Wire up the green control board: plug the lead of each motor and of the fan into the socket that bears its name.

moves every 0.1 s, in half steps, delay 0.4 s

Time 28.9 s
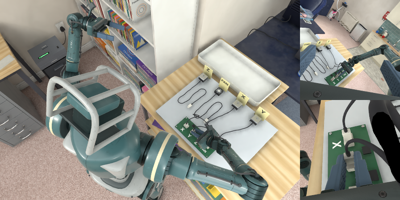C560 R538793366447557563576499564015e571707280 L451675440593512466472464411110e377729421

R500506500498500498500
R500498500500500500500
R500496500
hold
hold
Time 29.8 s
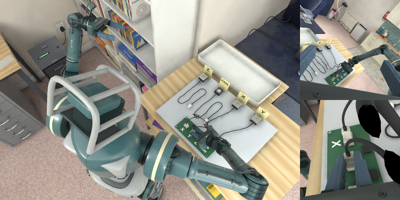C560 R538793366447557563576499564015e571707281 L452675441593512466472464411110e377729421

hold
R504496496
R511488485
R520474476496502502500
R528462468485504507500
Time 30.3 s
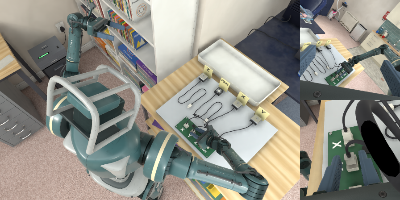C560 R538793366447556563576500565030e571707281 L452675441593512466472464411110e377729421

R532452467477508512500
R534446471471510514500
R536444479467512515500
R539444489467514515500
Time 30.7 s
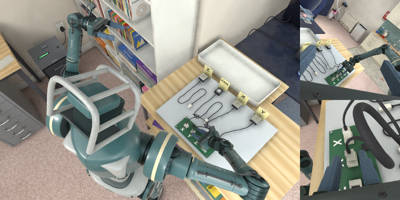C560 R541790363447557563577501564030e570703278 L452675441593512466472464411110e377729421

R540448501467514513500
R543454515467514513500
R546462528467514511500
R545472541467516509500
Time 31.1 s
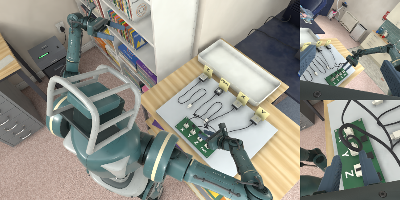C560 R548778357445564554580521556030e567696270 L452675441593512466472464411110e377729421

R540480551467516509500
R533488558466516507500
R523498562466518505500
R513502567466518503500
